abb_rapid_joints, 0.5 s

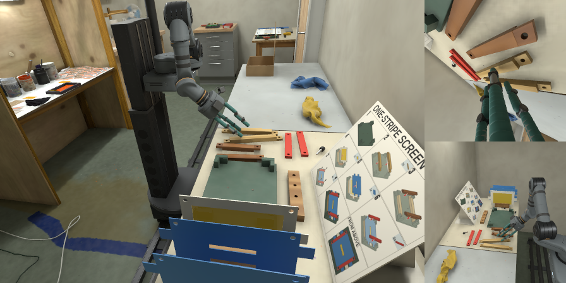R joints 23 55 48 129 72 53 -101, 466 -290 57, 69 16 -70, -68 -17 -71, 45. Torso joints 772. Base. Camera 583 -1224 572, -22 83 -52, 97 21 -7
MoveAbsJ [23.1,55.2,47.8,129.5,71.6,53.0,-100.6], vmax, fine, tool0;
g_MoveTo 44.7;
Set_torso [771.5];
Set_base [0.0,0.0,0.0];

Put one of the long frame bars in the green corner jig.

MoveAbsJ [21.0,52.2,49.9,125.2,74.6,52.6,-96.7], vmax, fine, tool0;
